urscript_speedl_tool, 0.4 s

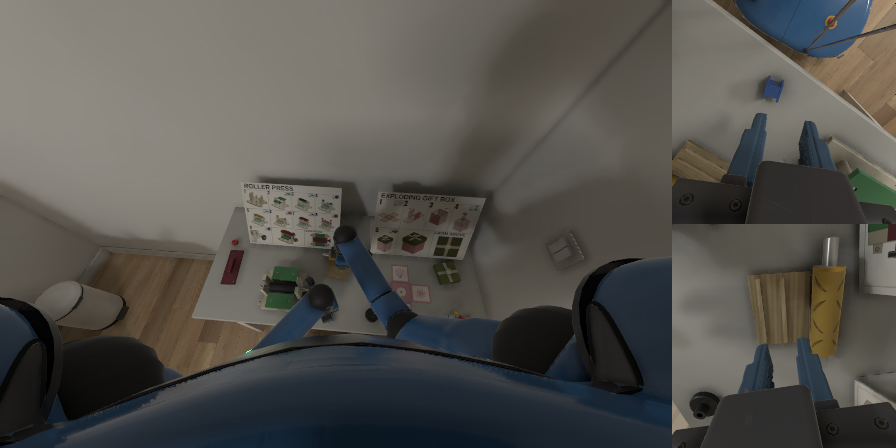R 26 857 349, -2 100 0, 8 0 100, 26. L -44 864 159, -1 100 0, -94 0 -35, 34. Base. Camera 957, 0 85 53, 100 0 0

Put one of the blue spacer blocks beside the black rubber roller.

speedl(in_tool([-0.012, 0.010, -0.004, 0.00, -0.03, 0.00]), a=5) # right
rq_move(184) # right
speedl(in_tool([0.026, -0.029, 0.056, 0.00, 0.00, 0.26]), a=5) # left
rq_move(162) # left
set_base([0.000, 0.000, 0.000])
